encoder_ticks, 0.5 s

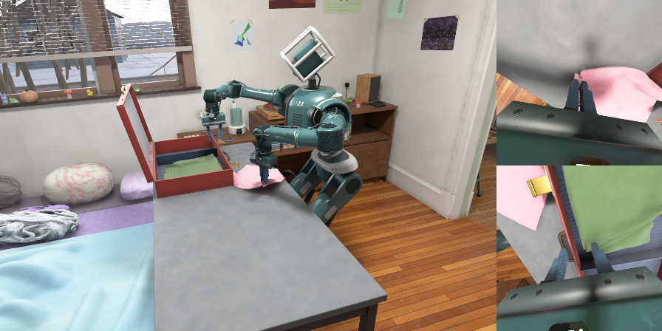R joints 103 28 -92 87 -79 95 -30, 494 -110 163, 0 -1 -100, 100 0 0, 44. L joints 102 62 -105 127 91 -83 -86, 357 232 64, 0 0 -100, 49 -87 0, 4. Torso joints 287. Base. Camera 739 1380 666, -24 -88 -40, -96 28 -5
3219,2363,999,3038,1151,3128,1703,44,3203,2750,850,3495,3085,1109,1068,4,287,0,0,2048

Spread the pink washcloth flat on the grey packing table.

3219,2363,998,3038,1151,3128,1703,44,3203,2750,850,3495,3085,1109,1066,0,287,0,74,2047
